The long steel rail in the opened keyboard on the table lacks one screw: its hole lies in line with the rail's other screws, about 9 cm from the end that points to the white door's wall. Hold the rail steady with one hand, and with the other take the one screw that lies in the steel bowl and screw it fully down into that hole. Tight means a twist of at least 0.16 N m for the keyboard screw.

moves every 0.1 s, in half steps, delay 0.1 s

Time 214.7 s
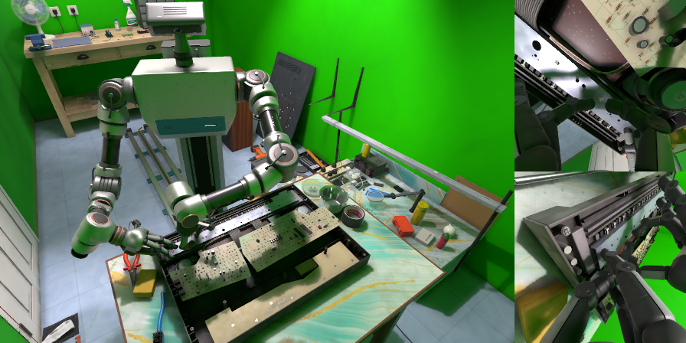C538 R421703407578562508558423527000t500525636i523509655m500534656r477509655e348691477 L444704420502599512480512403013t500516629i523397629m500485631r477398630e520638443

Rm500489499 L500502500502400500500
Rt500506495m500489499 L500502498500400500500
L500502498500400500500
L500504500500400500500
Ri500480493 L500506500500400500500
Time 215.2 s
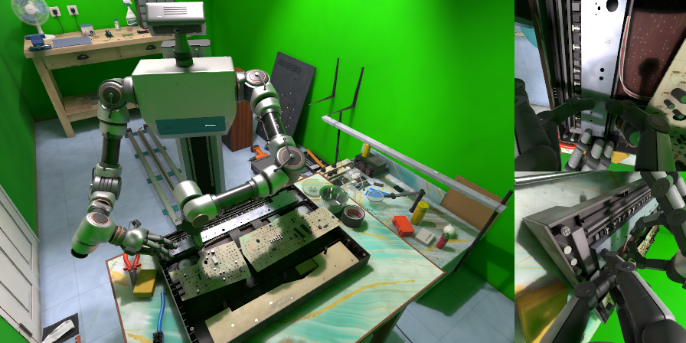C538 R421703407578562508558423527000t500526635i523509655m500533656r477509655e348691477 L443704420493599509560512421013t500516629i523397629m500485631r477398629e524642446

Rt500506496 L500506500500400500500
Rm500488499 L500506500502424500500
L498506500502464500500
Rm500488499 L499504498500490500500
Rt500505495
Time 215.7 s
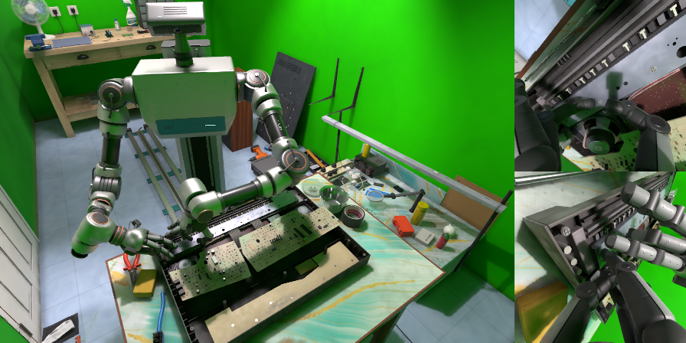C538 R421703407578562508558423527000t500526636i523509655m500534656r477509655e348691477 L443705420488599502597512481013t500516629i523397629m500485631r477398629e527646449

hold
Rm500488500
hold
Rm500488499 Lt500495500m500505500
Ri500480494
Rt500506495 Lm500505500
Lt500496500m500505500
Ri500481494 Lt500496500m500505500
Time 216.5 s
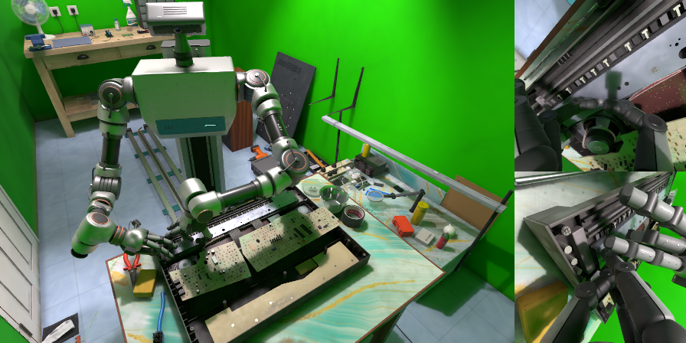C538 R421703407578562508558423527000t500526636i523510656m500534656r477509655e348691477 L443705420488599502598512482004t500512629i523397629m500490631r477398629e527646449

Lt500496500m500505500
Lt500496500
Rt500506496i500482494 L500502498t500497497i500501501m500506496
Lt500491493i500505504m500516488r500504503
Lt500485487i500506505m500525479r500506505
Lt500484487i500506505m500526477r500506505
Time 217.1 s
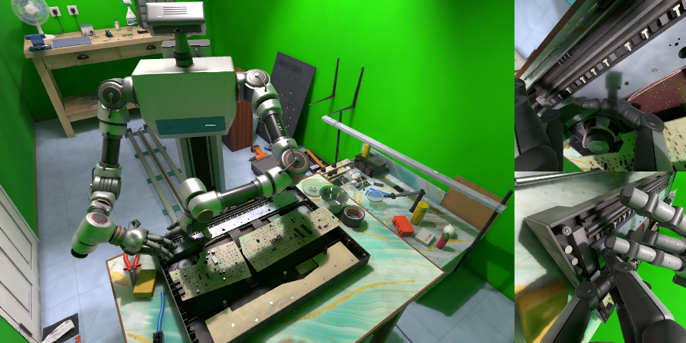C538 R421703407578562508558423527000t500527636i523510656m500534656r477509655e348691477 L443705420488599502598512482000t500510630i523400631m500493632r477400631e527646449

Rt500505495i500481493 Lt500483486i500506505m500528476r500506505
L500502498500520500500i500506505r500507505
Ri500480493 L500502498500556500500i500507505r500507504
Rt500505495i500480493 L500502498500580500500i500507504r500507504
L500502498500586500500i500507504r500507504
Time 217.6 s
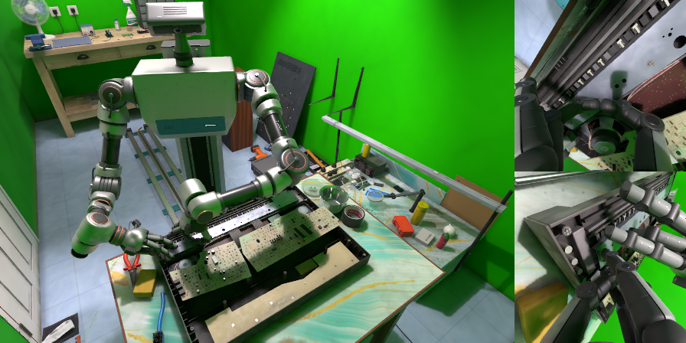C538 R421703407578562508558423527000t500527636i523510655m500534656r477509655e348691477 L443705420489599505589512456000t500510630i523409638m500492632r477410638e526644448

L500502498500588500500i500507504r500506504
L499502498500588500500i500507504r500506503
L499502498500588500500i500507503r500506503
L499502498500588500500r500506503
Rt500505496 L499502496500588500500i500504502
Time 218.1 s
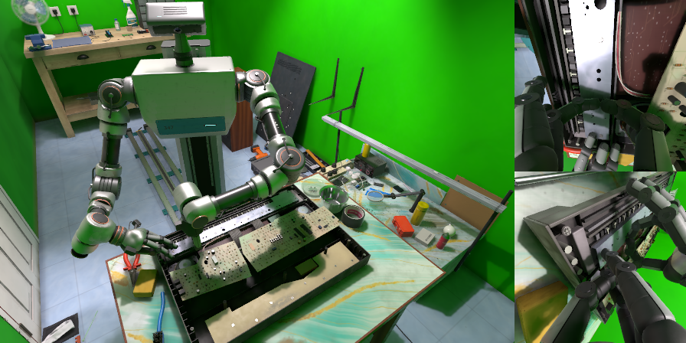C538 R421703407578562508558423527000t500527635i523510655m500534656r477509655e348691477 L443705420495599511535512407000t500510630i523418643m500493632r477418643e523641445

Ri500479493 L499502498500588500500
L499502498500586500500
L499502498500586500500
L499502498500588500500
Rm500488498 L499502498500588500500
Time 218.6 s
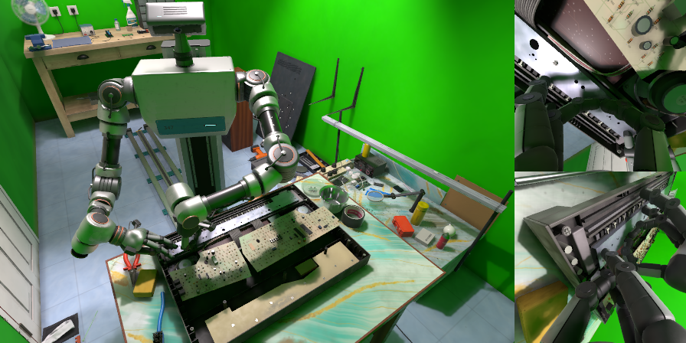C538 R421703407578562508558423527000t500526636i523510656m500534656r477509655e348691477 L444705420506599510449512415000t500510630i523421645m500493632r477422645e517635441

L499502498500588500500
Rm500488499 L499502498500588500500
L499502498500568500500
Rt500505495m500488500 L499502498500534500500
hold
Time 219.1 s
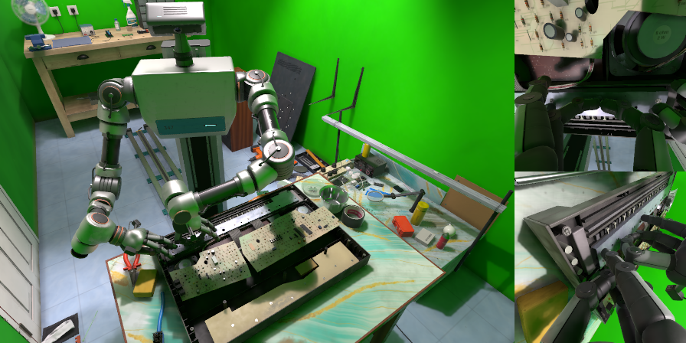C538 R421703407578562508558423527000t500527635i523510656m500534655r477509655e348691477 L443705420512599504406512467000t500510630i523422645m500493632r477422645e515632440

Ri500479492
hold
Lt500491494m500516490r500501501
Lt500500499m500501500r500499500
Rm500488499 Lt500501500m500499500r500501500
Ri500479493 Lt500502500m500498500r500501500
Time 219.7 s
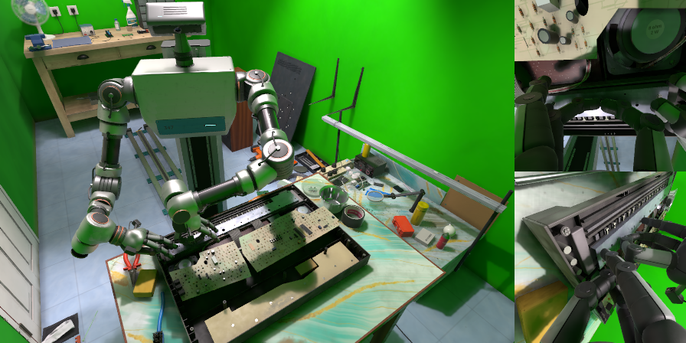C538 R421703407578562508558423527000t500526635i523509655m500534656r477509655e348691477 L443705420512599504405512471000t500510630i523422645m500493632r477418644e515631440

Lt500503500m500497500
Lt500504500m500496500
Rt500506496i500479493 Lt500506500i500490495m500493500r500492496
Li500486492m500495499r500489493
Li500482489r500481488
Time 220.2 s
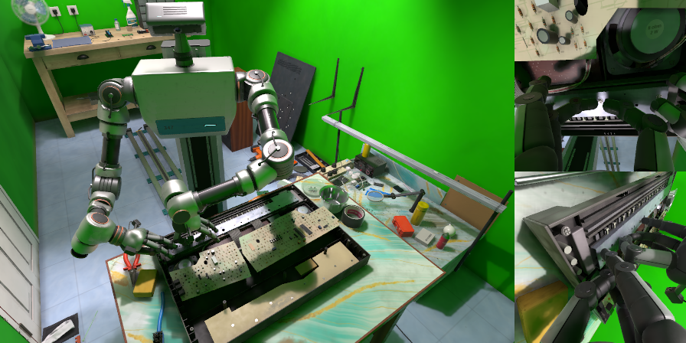C538 R421703407578562508558423527000t500526635i523509655m500534655r477509655e348691477 L443705420512599504405512471007t500513629i523420645m500488632r477417643e515631440

Lt500501499i500485489
Rt500505495 Li500489491
Li500493494r500497497
Rm500488500 L500500498500478500500r500497497
Rt500505495 L502496499500436500500
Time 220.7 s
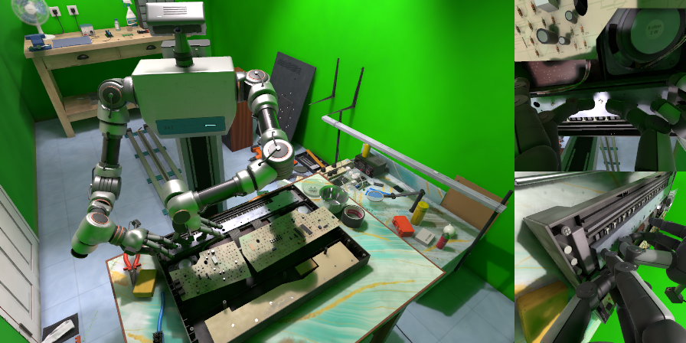C538 R421703407578562508558423527000t500527636i523509656m500534655r477509655e348691477 L443705420512599504406512469013t500516629i523399630m500485631r477400632e515632440

L502496499500408500500
Ri500479492m500487499 L501496496500400500500
Rm500487499 L500500498502400500500t500501501r500496496
Rm500488499 L500500498502400500500
L500500498502400500500
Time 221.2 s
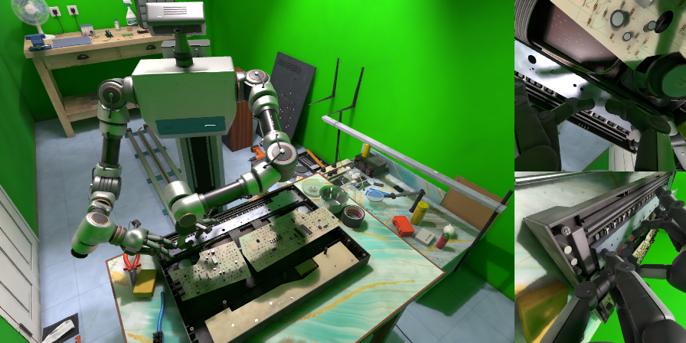C538 R421703407578562508558423527000t500526636i523509655m500534656r477509655e348691477 L444704420504599511462512408013t500516629i523398629m500485631r477400631e519636442

Rt500506495 L500500498500400500500r500497498
L500502500500400500500
L502502500500400500500
Rm500488498 L500502500500400500500
L500504500502400500500
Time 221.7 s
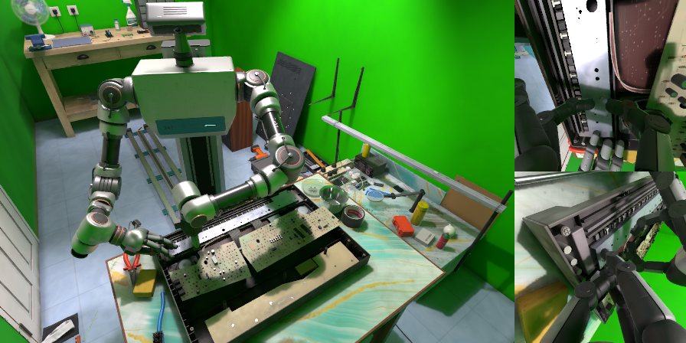C538 R421703407578562508558423527000t500526636i523509655m500534656r477509655e348691477 L443704420493599510552512415013t500516629i523398629m500485631r477398629e525641446

Ri500480493 L500506498502400500500
Rm500488499 L500506498500400500500
L500506498500422500500
L498506500500464500500
Rt500505495m500488500 L500504500500492500500
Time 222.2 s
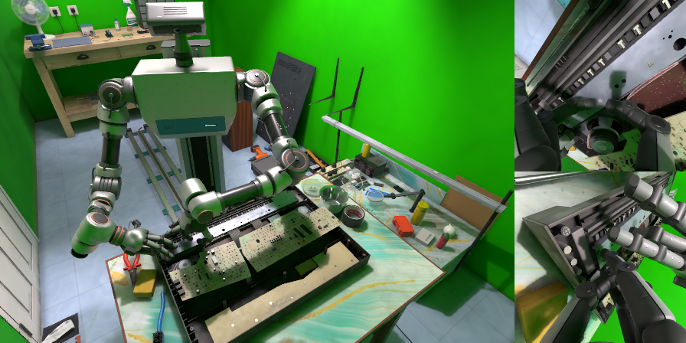C538 R421703407578562508558423527000t500526635i523509655m500534655r477509655e348691477 L443705420488599502597512478013t500516629i523398629m500485631r477397629e528646449

hold
L500502498
hold
Ri500480494
Lt500495500m500505500
Rm500488499
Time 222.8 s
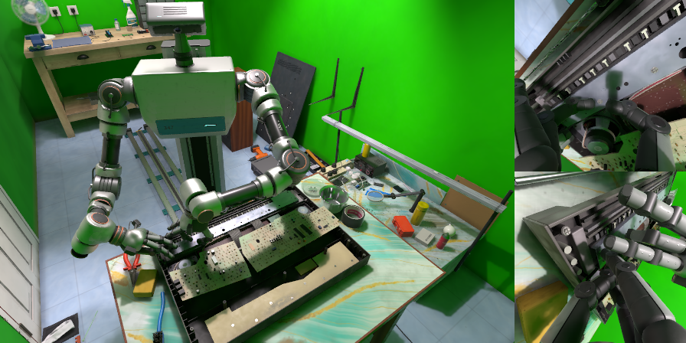C538 R421703407578562508558423527000t500526635i523509656m500534656r477509655e348691477 L443705420488599502597512481013t500516629i523398629m500485631r477397629e528646449

Ri500480494 Lt500495500m500505500
Ri500479493 Lt500496500m500506500
Ri500478492 Lt500496500m500505500
Ri500477492 Lt500496500m500505500
Rt500506496i500478492 Lt500498499m500501499
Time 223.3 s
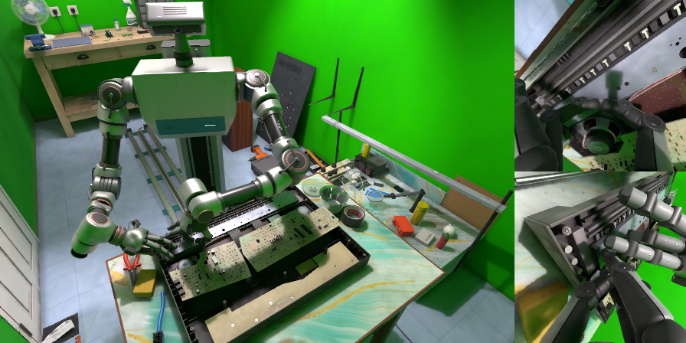C538 R421703407578562508558423527000t500526635i523509656m500534656r477509655e348691477 L443705420488599502597512481001t500511630i523398629m500492632r477397629e528646449

Ri500480492 Lt500494495i500502502m500511492r500502502
Lt500488490i500506505m500520484r500506505
Rt500508493i500481493 Lt500484487m500527477
Rt500506495 Li500506505r500506505
Li500506505m500528477r500506505
Lt500484487i500507505r500506505
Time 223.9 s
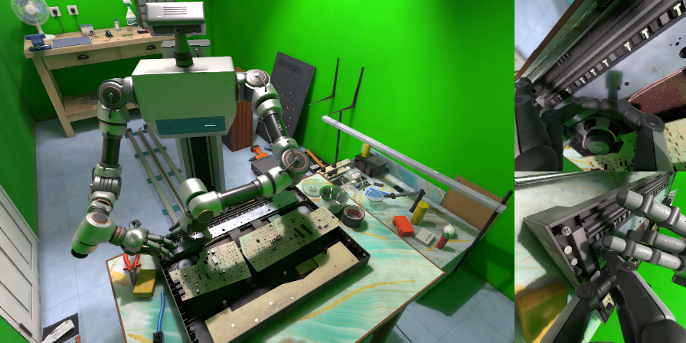C538 R421703407578562508558423527000t500527636i523509655m500534656r477509655e348691477 L443705420488599502597512481000t500509629i523404634m500492631r477404634e528646449

Li500507505r500507505
Rt500505496m500488498 Li500507504
Li500507504
Rm500488499 Lr500503502
Rt500505495 Li500486490r500490492
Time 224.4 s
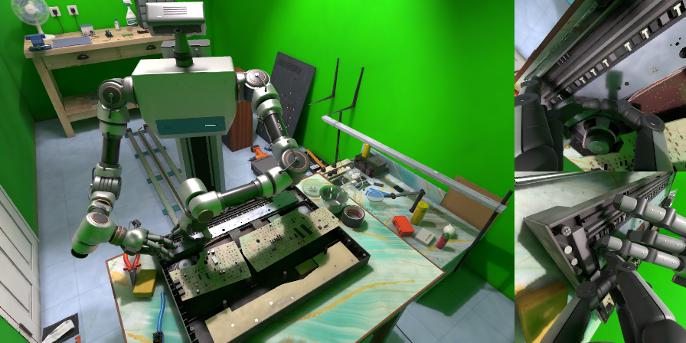C538 R421703407578562508558423527000t500527636i523509655m500534655r477509655e348691477 L443705420488599502597512481000t500510629i523415642m500492632r477411640e528646449

hold
Li500486489r500490492
Rm500487500 Li500492493r500491492
hold
hold
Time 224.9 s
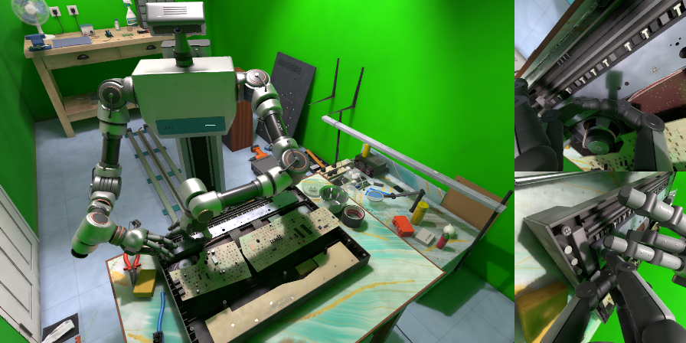C538 R421703407578562508558423527000t500526635i523509655m500534656r477509655e348691477 L443705420488599502597512481000t500510629i523398629m500492632r477399630e528646449

Ri500480493m500488499
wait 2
Rm500488499
hold
Ri500480494
Rt500506496
L500502498500520500500
Rm500488498 L499502498500554500500
Rt500505495i500479493m500488499 L499502498500578500500
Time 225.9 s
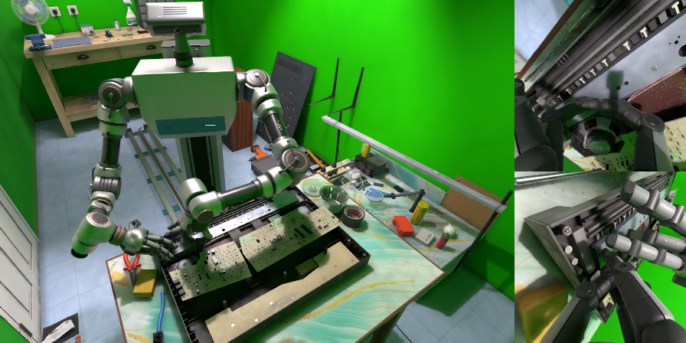C538 R421703407578562508558423527000t500527636i523510656m500534656r477509655e348691477 L443705420488599502596512475000t500510629i523397628m500492632r477397628e528646449

L499502498500586500500
L499502498500588498500
Rt500505495 L499502498500588498500
Ri500480493 L499502498500588500500
L499502498500588500500
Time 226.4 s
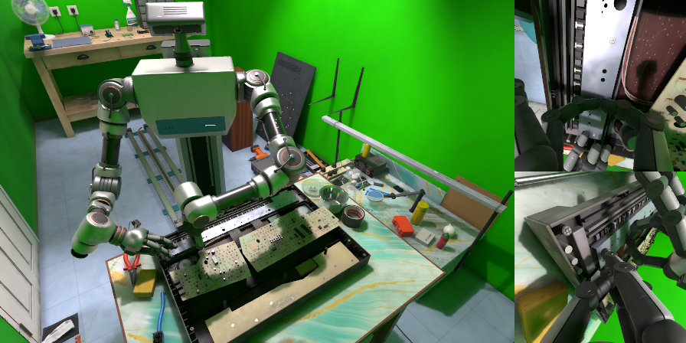C538 R421703407578562508558423527000t500527635i523510656m500534655r477509655e348691477 L443705420495599510543512411000t500510629i523397628m500492632r477397628e523640445

L499502498500588500500
Ri500481493 L499502498500588500500
Rt500505496 L499502498500588500500
L499502498500586500500
L499502498500586500500
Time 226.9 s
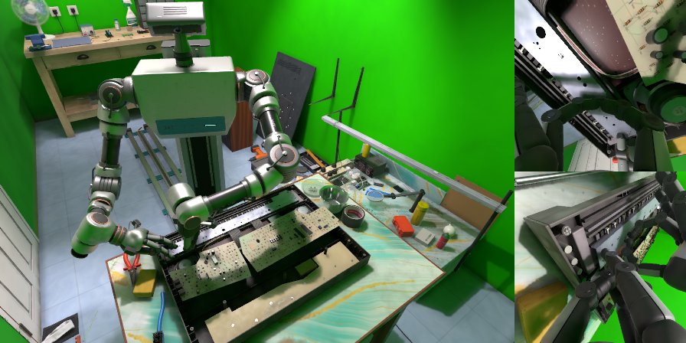C538 R421703407578562508558423527000t500527635i523509655m500534655r477509655e348691477 L443705420503599511471512405000t500509629i523397628m500492632r477397628e519637442

L499502498500588500500
L499502498500588500500
Ri500480493 L499502498500588500500
Rt500505495 L499502498500568498500
Rm500488500 L500502498500532498500
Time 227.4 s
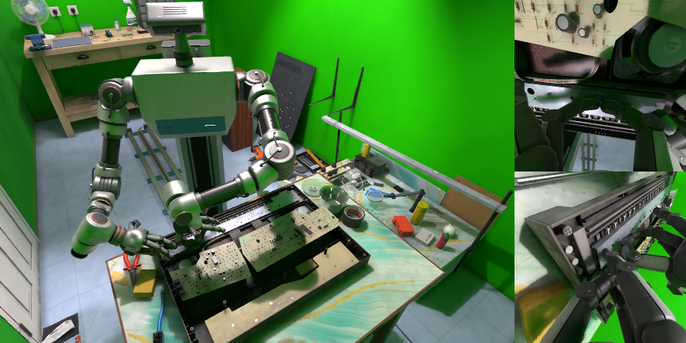C538 R421703407578562508558423527000t500526636i523510655m500534655r477509655e348691477 L443705420511599504408512463000t500509629i523397628m500492632r477397628e515631440

Rt500505494 L500502498500508500500
hold
Rt500506495
Rt500506495m500488499 Lt500491494m500516490
Ri500479493 Lt500499500m500501500
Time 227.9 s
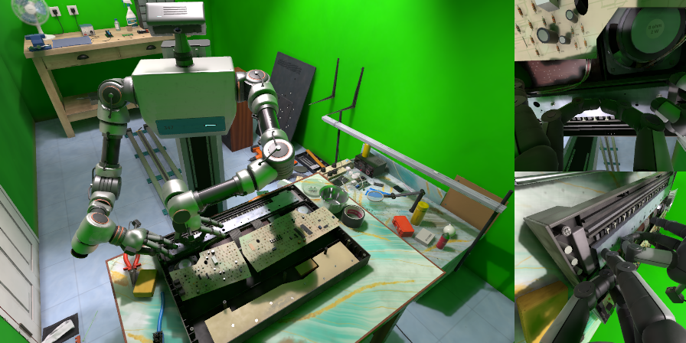C538 R421703407578562508558423527000t500526636i523510655m500534656r477509655e348691477 L443705420512599503405512471000t500509629i523397628m500493632r477397628e515631440

Rt500509492 Lt500501500m500499500
Rt500507495 Lt500502500m500498500
Rt500507495 Lt500503500m500497500
Rt500504496 Lt500505500m500495500
Rt500505496 Lt500506500m500494499r500500501
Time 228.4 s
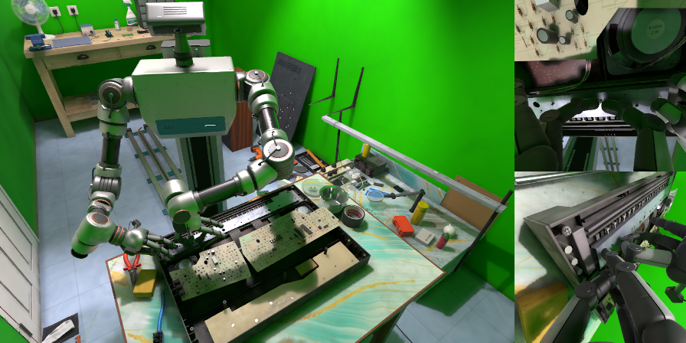C538 R421703407578562508558423527000t500526636i523510656m500534656r477509655e348691477 L443705420512599503405512471004t500512629i523397628m500490632r477397628e515631440

Rt500504496 Lt500504500
Rm500488498 Li500500501r500501501
Rt500505496
hold
hold
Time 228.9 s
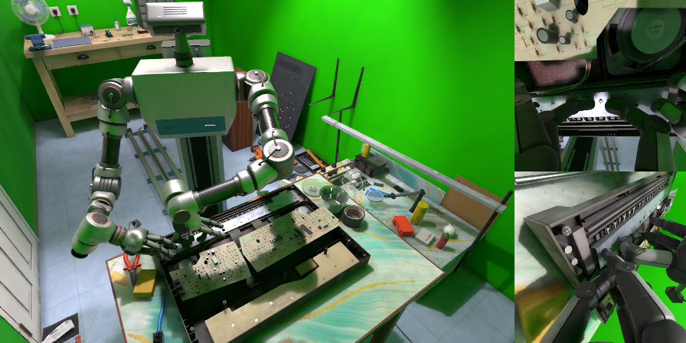C538 R421703407578562508558423527000t500526636i523510656m500533655r477509655e348691477 L443705420512599503405512471013t500516629i523398629m500485631r477398629e515631440

Rm500488499 L500500498500478500500
Rt500504496i500478493m500488500 L500496498500438500500
L500496498502410500500
Rm500488500 L501496496502400500500t500501500
Rt500505495i500479493m500488500 L500500498502398500500
